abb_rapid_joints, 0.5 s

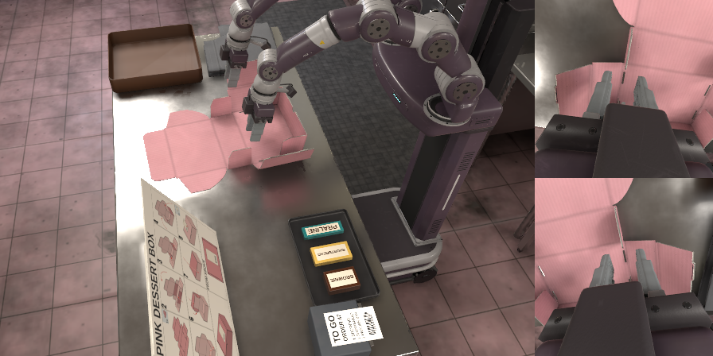R joints -4 46 8 71 -1 43 1, 611 -157 140, 20 0 -98, 6 -100 1, 34. L joints -11 39 20 67 -4 43 17, 593 94 140, 21 1 -98, 5 -100 0, 34. Torso joints 767. Base. Camera 791 1061 1086, -16 -63 -76, -97 23 1
T_ROB_R: MoveAbsJ [-3.6,45.5,8.4,71.0,-0.7,43.1,0.7], vmax, fine, tool0;
T_ROB_R: g_MoveTo 33.8;
T_ROB_L: MoveAbsJ [-11.3,38.5,19.9,66.8,-4.2,43.1,17.0], vmax, fine, tool0;
T_ROB_L: g_MoveTo 33.7;
Set_torso [767.0];
Set_base [0.0,0.0,0.0];

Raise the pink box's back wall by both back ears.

T_ROB_R: MoveAbsJ [-3.4,56.1,6.4,60.8,-0.4,45.3,0.4], vmax, fine, tool0;
T_ROB_R: g_MoveTo 36.8;
T_ROB_L: MoveAbsJ [-10.3,49.2,17.4,57.9,-3.8,44.4,15.7], vmax, fine, tool0;
T_ROB_L: g_MoveTo 38.3;
Set_base [0.1,-0.1,0.0];
